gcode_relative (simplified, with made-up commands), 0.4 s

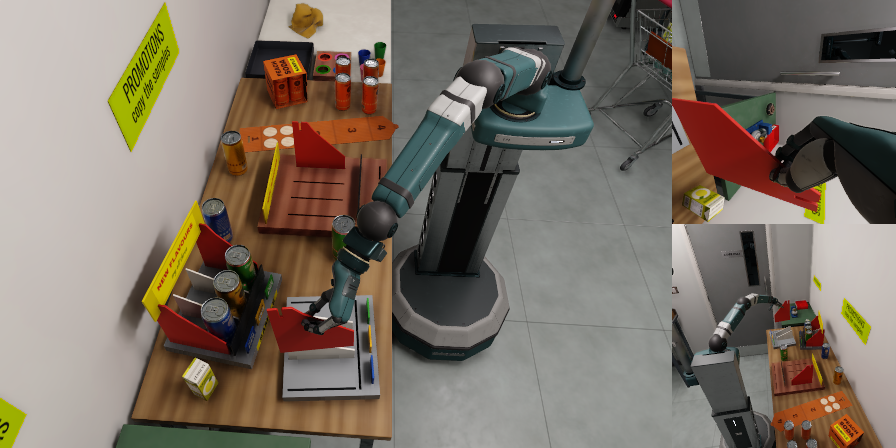R 718 -505 1239, 9 -73 -68, 99 16 -3, 1, tips 15 38 124, 24 54 126, 6 54 125. Base. Camera 1166 -426 2110, -62 -4 -78, -5 100 -1

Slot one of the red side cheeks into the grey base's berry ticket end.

G91 G1 X0.0 Y0.0 Z0.0 A0.0 B0.0 C0.0 S0.0
M100 (base) 35.2 0.2 0.6
